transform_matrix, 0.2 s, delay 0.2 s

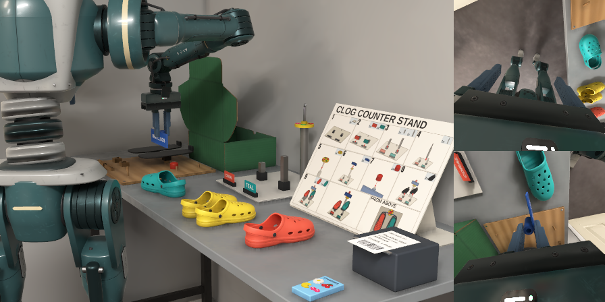R 435 -232 956, 1 1 -100, -50 87 0, 21. L 272 51 1077, 0 0 -100, 0 -100 0, 110. Base. Camera -1431 -455 1294, 98 1 -21, 1 -100 -1
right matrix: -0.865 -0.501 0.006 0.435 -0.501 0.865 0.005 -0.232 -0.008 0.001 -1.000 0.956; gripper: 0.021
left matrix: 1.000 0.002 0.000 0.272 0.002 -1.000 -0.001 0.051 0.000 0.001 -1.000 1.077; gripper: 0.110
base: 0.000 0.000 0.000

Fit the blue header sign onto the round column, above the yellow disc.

right matrix: -0.870 -0.494 0.007 0.390 -0.494 0.870 0.005 -0.347 -0.008 0.001 -1.000 0.996; gripper: 0.000
left matrix: 1.000 0.002 0.001 0.271 0.002 -1.000 0.000 0.051 0.001 0.000 -1.000 1.077
